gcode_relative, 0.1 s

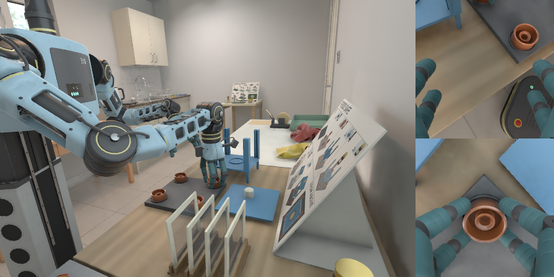R 496 -37 33, 0 1 -100, 30 -95 -1, 27, tips 19 -21 131, 19 22 131, -19 22 131, -19 -22 131. L 405 146 85, 28 -65 -71, -89 -46 7, 95, tips 19 55 131, 19 -56 131, -19 -56 131, -19 56 131. Base. Camera 459 -677 349, 4 96 -26, 100 -6 -6

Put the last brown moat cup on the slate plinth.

T1 G91 G1 X0.5 Y0.0 Z3.2 A0.0 B0.0 C0.0 S37.1
T1 M100 (thumb) 0.0 -5.1 0.3
T1 M100 (index) 0.0 5.3 0.1
T1 M100 (middle) 0.0 4.8 0.1
T1 M100 (ring) 0.0 -4.8 0.1
T2 G91 G1 X4.7 Y-0.1 Z8.2 A0.4 B0.4 C0.8 S75.9
T2 M100 (thumb) 0.0 -4.4 -0.1
T2 M100 (index) 0.0 4.3 0.0
T2 M100 (middle) 0.0 4.3 0.0
T2 M100 (ring) 0.0 -4.3 0.0
